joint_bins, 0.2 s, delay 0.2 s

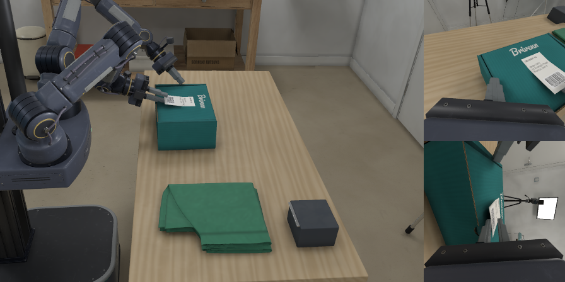R joints -36 69 28 109 56 -90 49, 445 135 140, 94 0 -34, 34 0 94, 14. L joints 65 34 51 114 -12 9 127, 523 284 136, 65 -37 -66, -50 -87 0, 0. Torso joints 410. Base. Camera 380 -1384 926, 14 83 -54, 99 -14 5

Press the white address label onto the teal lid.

128 127 129 128 129 128 128 33 128 128 128 128 128 128 128 0 128 128 128 128
